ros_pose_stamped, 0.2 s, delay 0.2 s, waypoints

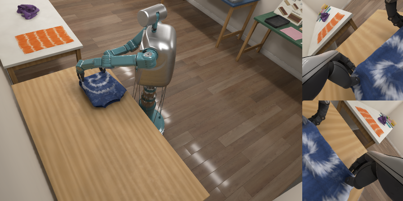R 447 -56 67, -16 11 -98, 79 -58 -19, 16, tips 15 31 124, 21 62 125, 4 62 125. L 597 91 67, -13 15 -98, -66 73 20, 17, tips 14 -31 124, 21 -62 125, 4 -63 126. Base. Camera 35 1504 1504, -3 -67 -75, -99 -9 12
right_pose: {position: {x: 0.4471, y: -0.0557, z: 0.0668}, orientation: {x: -0.887, y: -0.451, z: 0.046, w: 0.087}}
right_gripper: {position: 0.0165}
right_thumb: {thumb_x: 0.0153, thumb_y: 0.0309, thumb_z: 0.1243}
right_index: {index_x: 0.0207, index_y: 0.0624, index_z: 0.1252}
right_middle: {middle_x: 0.0040, middle_y: 0.0623, middle_z: 0.1253}
left_pose: {position: {x: 0.5966, y: 0.0909, z: 0.0670}, orientation: {x: 0.358, y: -0.929, z: -0.093, w: 0.036}}
left_gripper: {position: 0.0167}
left_thumb: {thumb_x: 0.0142, thumb_y: -0.0307, thumb_z: 0.1244}
left_index: {index_x: 0.0214, index_y: -0.0621, index_z: 0.1255}
left_middle: {middle_x: 0.0040, middle_y: -0.0628, middle_z: 0.1255}
base: {forward: 0.0000, left: 0.0000, turn_left: 0.000}

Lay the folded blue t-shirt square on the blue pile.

right_pose: {position: {x: 0.4477, y: -0.0556, z: 0.0676}, orientation: {x: -0.887, y: -0.452, z: 0.043, w: 0.084}}
right_gripper: {position: 0.0232}
right_thumb: {thumb_x: 0.0154, thumb_y: 0.0265, thumb_z: 0.1244}
right_index: {index_x: 0.0210, index_y: 0.0655, index_z: 0.1252}
right_middle: {middle_x: 0.0041, middle_y: 0.0667, middle_z: 0.1253}
left_pose: {position: {x: 0.5967, y: 0.0903, z: 0.0680}, orientation: {x: 0.357, y: -0.929, z: -0.087, w: 0.034}}
left_gripper: {position: 0.0231}
left_thumb: {thumb_x: 0.0141, thumb_y: -0.0266, thumb_z: 0.1242}
left_index: {index_x: 0.0214, index_y: -0.0663, index_z: 0.1255}
left_middle: {middle_x: 0.0041, middle_y: -0.0664, middle_z: 0.1255}
base: {forward: -0.0005, left: 0.0006, turn_left: 0.000}
